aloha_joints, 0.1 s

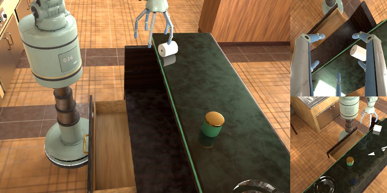R joints 6 16 -16 5 20 35 -17, 542 191 1306, 0 -1 -100, 75 67 -1, 151, tips 0 -82 192, 77 -25 191, 48 66 191, -48 66 191, -77 -25 191. Torso joints 367. Camera 1088 -675 1885, -39 61 -69, 80 60 7
[0.098, 0.284, -0.275, 0.092, 0.355, 0.611, -0.301, 0.83, 0.000, -0.082, 0.192, 0.077, -0.025, 0.191, 0.048, 0.066, 0.191, -0.048, 0.066, 0.191, -0.077, -0.025, 0.191, 0.367]

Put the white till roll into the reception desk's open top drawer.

[-0.047, 0.327, -0.235, 0.052, 0.265, 0.630, -0.093, 0.83, 0.000, -0.082, 0.191, 0.078, -0.025, 0.191, 0.047, 0.066, 0.191, -0.048, 0.066, 0.191, -0.078, -0.025, 0.191, 0.366]
